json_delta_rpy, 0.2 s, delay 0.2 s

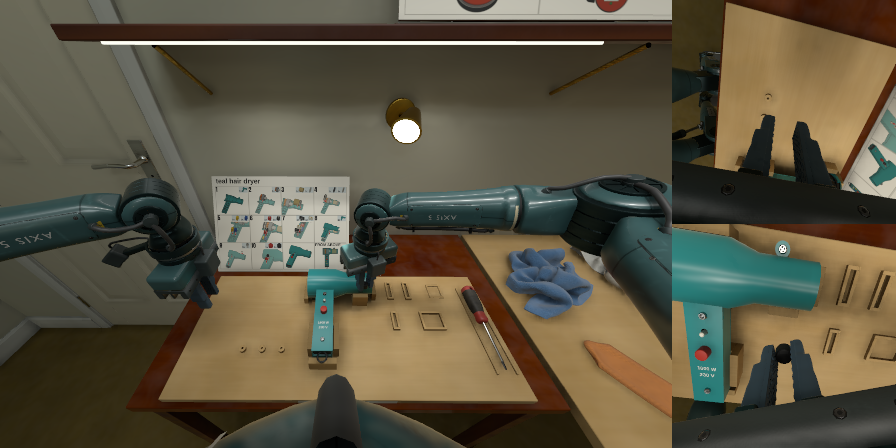R 446 -67 856, 0 0 -100, 36 -93 0, 15. L 372 248 914, 0 -1 -100, 100 0 0, 20. Base. Head 0 38. Camera 116 0 1290, 79 0 -61, 0 -100 0

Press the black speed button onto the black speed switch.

{"right": {"position": {"x": -4.5, "y": 35.2, "z": -2.3}, "rotation": {"roll": 0.3, "pitch": -0.3, "yaw": 3.5}, "grip": 0.00}}
